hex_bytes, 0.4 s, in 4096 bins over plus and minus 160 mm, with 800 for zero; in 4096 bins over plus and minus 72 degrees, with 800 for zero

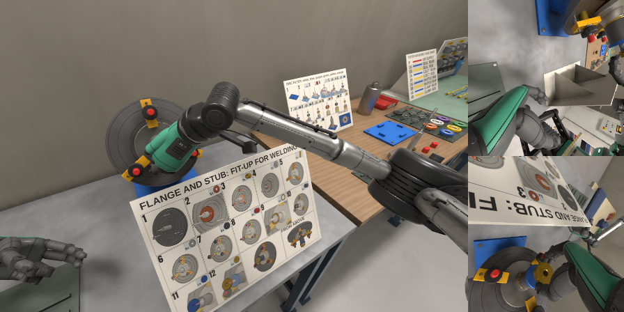R -154 287 381, -47 42 77, -51 58 -63, 41, tips 15 18 124, 24 73 125, 7 75 125, -10 43 56, -22 41 51. L -323 381 168, 94 -6 -32, -23 -83 -50, 75, tips 15 -2 124, 23 -92 126, 6 -91 125, -10 -40 66, -22 -39 60. Base. Head -10 36. Camera 544, 0 62 78, 100 -1 0

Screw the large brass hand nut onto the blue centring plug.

7FE7FE8C080080281DBA97EE79A835801832816802822813800800800800800800800800800800800800387800800800800800800800800800800800800800800800800800800800800
